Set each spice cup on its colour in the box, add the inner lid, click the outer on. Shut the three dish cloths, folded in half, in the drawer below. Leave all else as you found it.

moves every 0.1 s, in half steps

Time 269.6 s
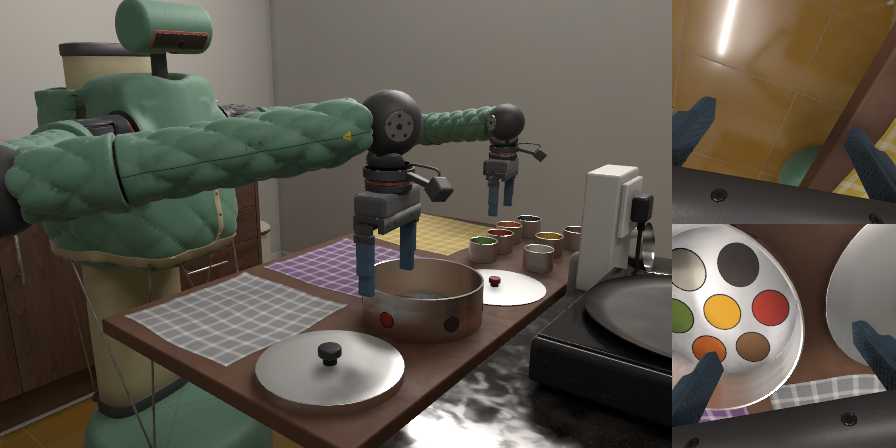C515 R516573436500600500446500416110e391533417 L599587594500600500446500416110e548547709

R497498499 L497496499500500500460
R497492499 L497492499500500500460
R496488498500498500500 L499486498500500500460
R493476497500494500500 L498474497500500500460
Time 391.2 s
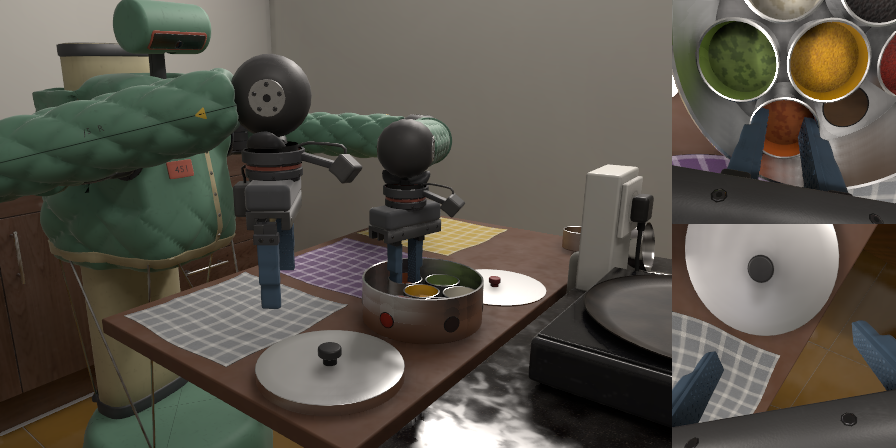C515 R481562404500600500496500400110e358532414 L525585461500600500419500442027e545539586

L498496501500500500490
L499496503500500500490
hold
hold
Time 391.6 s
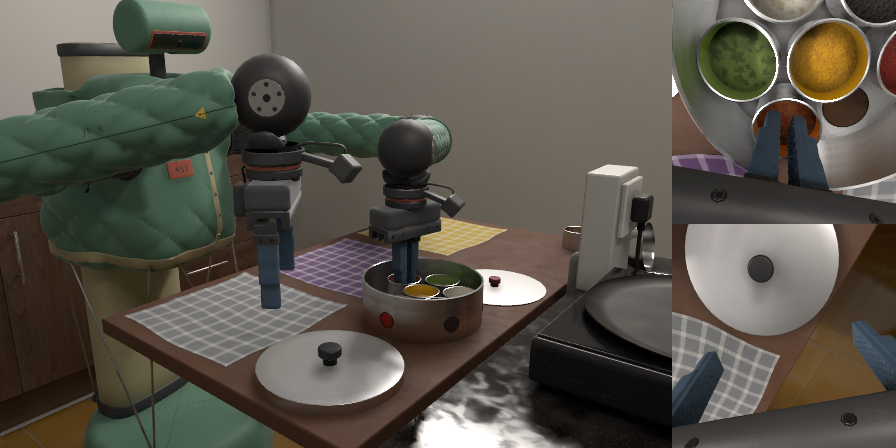C515 R481562404500600500496500400110e358532414 L525584461500600500419500442008e544539586

hold
L498498501
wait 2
L499496503
hold
L499494503
L499488503
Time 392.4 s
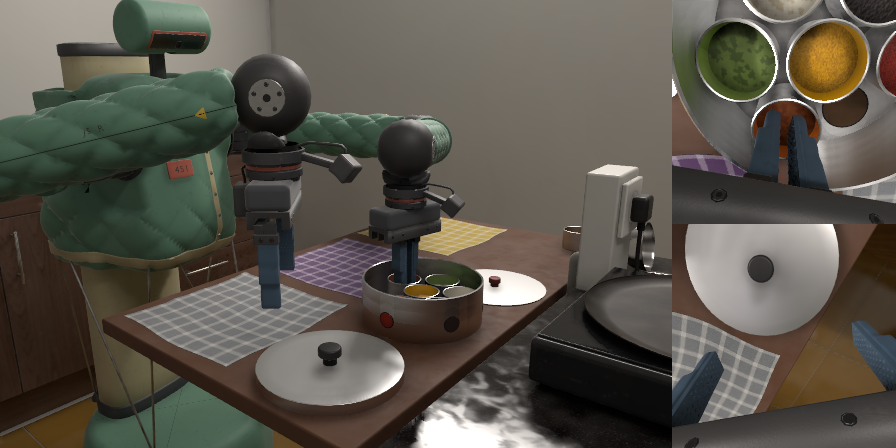C515 R481562404500600500496500400110e358532414 L525585461500600500419500442008e544539586

L499478503
L499462503
L501446504
L511432512500498500500
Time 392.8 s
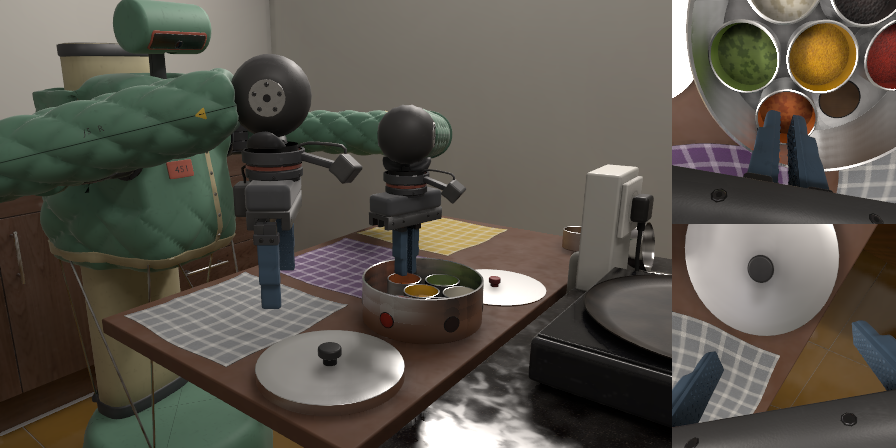C515 R481562404500600500496500400110e358532414 L525578461500600500419500442008e544536586

L529432524500496500500
L550454538500494500500e511482524
L568478550500492500500e519494538
L572494555500492500500e521504544
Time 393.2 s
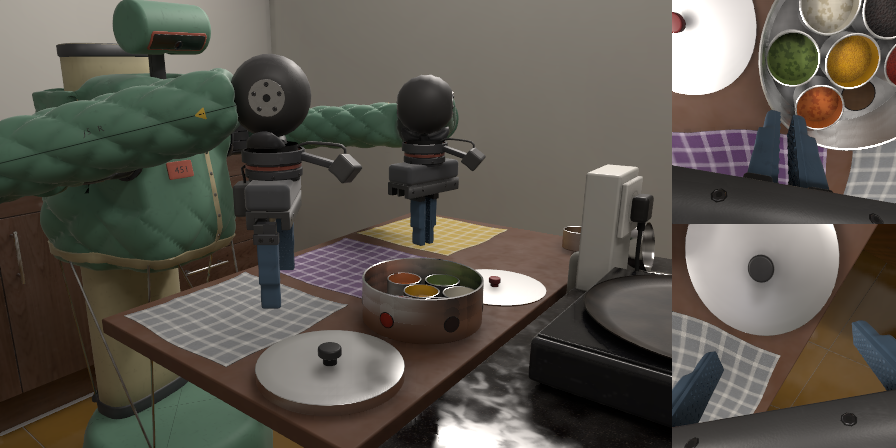C515 R481562404500600500496500400110e358532414 L534569468500600500421500439008e548531593

L574496556500492500500
L575498556500492500500
L575496556500492500500
L572496555500492500500
